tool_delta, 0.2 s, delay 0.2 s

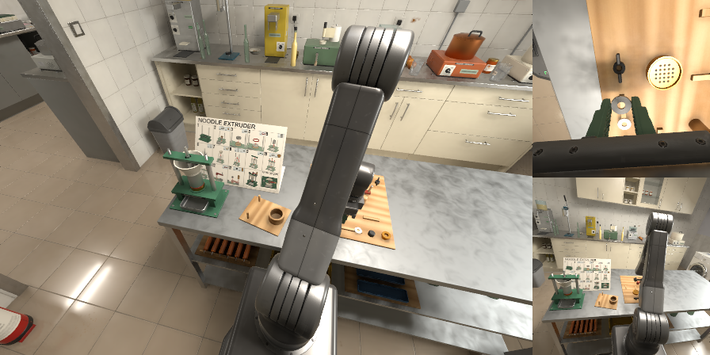R 286 679 471, 1 100 0, 26 0 97, 27. Base. Head 13 45. Camera 762, 0 71 71, 100 0 0

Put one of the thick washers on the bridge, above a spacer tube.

R594501431500501499496 B500500500
